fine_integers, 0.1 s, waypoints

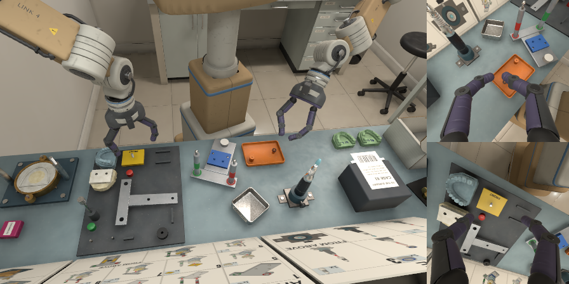R 206 -365 83, 0 0 -100, -10 100 0, 85, tips 0 -51 146, 0 50 147. L 360 31 103, 32 -59 -74, -88 -48 0, 12, tips 0 15 146, 0 -14 147. Base. Camera 677 -377 630, -55 30 -78, 44 90 4
20639,-36480,8345,-1520,31345,31,8521,0,-5138,14632,0,5043,14659,35963,3056,10325,22604,-13500,8758,1249,0,1498,14642,0,-1411,14662,0,0,0

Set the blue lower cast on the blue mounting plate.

18013,-41875,8345,-4925,31000,58,8527,0,-5150,14631,0,5073,14658,35963,3056,10325,22481,-13659,8723,1234,0,1522,14636,0,-1483,14669,7,-65,4
